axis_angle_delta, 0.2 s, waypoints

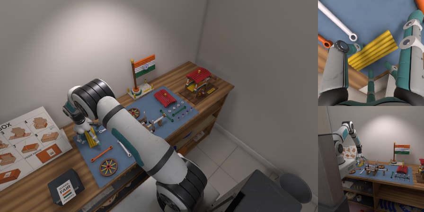R 682 139 44, 0 0 -100, 12 99 0, 74, tips 0 -45 147, 109 -35 133, 27 36 147, -26 37 147, -112 -36 130. Base. Camera 4 137 887, 51 -43 -74, -65 -76 0

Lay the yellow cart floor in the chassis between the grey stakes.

position: 0.0 -0.1 -1.5; rotation: -0.67 0.34 0.66 0.2; gripper: 7.4; thumb: 0.0 0.0 0.0; index: 0.4 -0.2 -0.4; middle: 0.0 -0.1 0.0; ring: 0.0 0.0 0.0; little: -0.2 -0.1 -0.2
base: 0.0 0.0 0.0
